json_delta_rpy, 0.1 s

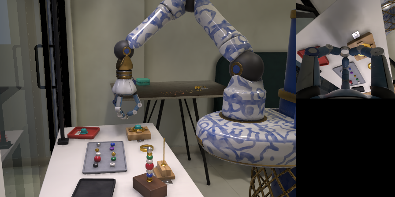R 456 -176 69, 0 -1 -100, -52 86 -1, 22, tips 0 -21 133, 16 9 132, -16 9 133. Base. Camera 550 915 385, -16 -96 -22, -99 17 0

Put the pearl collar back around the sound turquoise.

{"arm": {"position": {"x": -12.4, "y": 12.9, "z": -0.3}, "grip": 0.05}}
